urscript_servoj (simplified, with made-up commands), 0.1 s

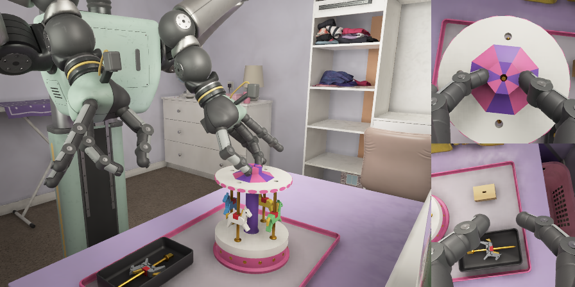R joints 131 48 -125 134 -61 -22 -102, 547 -211 243, 64 4 -77, 5 -100 -1, 26, tips 0 -23 145, 23 100 131, 0 21 147, -23 99 132. L joints 121 3 -121 108 -70 -11 -69, 580 36 193, 57 14 -81, 18 -98 -5, 26, tips 0 23 144, 23 -89 140, 0 -21 146, -23 -77 145. Torso joints 654. Camera 950 -429 373, -69 68 -23, 70 71 0
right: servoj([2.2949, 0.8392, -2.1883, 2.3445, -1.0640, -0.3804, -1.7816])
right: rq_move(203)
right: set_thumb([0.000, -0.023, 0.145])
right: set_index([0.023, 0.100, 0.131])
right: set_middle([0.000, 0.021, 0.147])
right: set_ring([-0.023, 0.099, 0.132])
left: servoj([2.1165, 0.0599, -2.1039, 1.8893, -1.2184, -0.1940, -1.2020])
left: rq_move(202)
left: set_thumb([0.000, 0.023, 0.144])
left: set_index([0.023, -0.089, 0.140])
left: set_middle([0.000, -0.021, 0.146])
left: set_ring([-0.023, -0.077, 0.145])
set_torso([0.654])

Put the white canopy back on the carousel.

right: set_thumb([0.000, -0.022, 0.145])
right: set_index([0.023, 0.103, 0.129])
right: set_middle([0.000, 0.020, 0.147])
right: set_ring([-0.023, 0.103, 0.129])
left: servoj([2.0990, 0.0517, -2.1135, 1.8840, -1.2129, -0.2098, -1.1968])
left: rq_move(232)
left: set_thumb([0.000, 0.015, 0.142])
left: set_index([0.023, -0.088, 0.140])
left: set_middle([0.000, -0.007, 0.141])
left: set_ring([-0.023, -0.077, 0.146])
